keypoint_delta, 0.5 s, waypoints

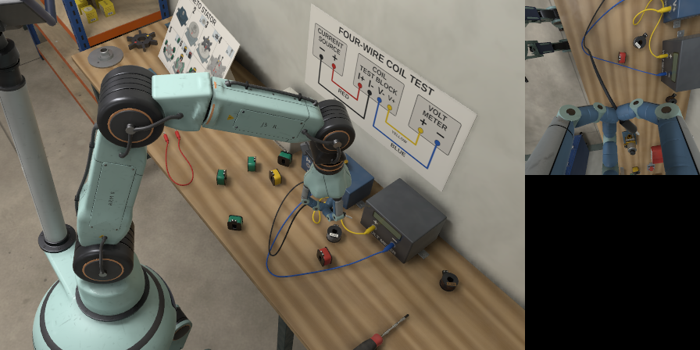R 134 873 621, 5 100 -2, 100 -5 -6, 0, tips 0 1 132, 9 8 133, -10 1 132. Base. Camera 1173, 0 77 64, 100 0 0

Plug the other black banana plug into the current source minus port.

R437500634497501495526496514t500517484i477484477m524491477 B500500500
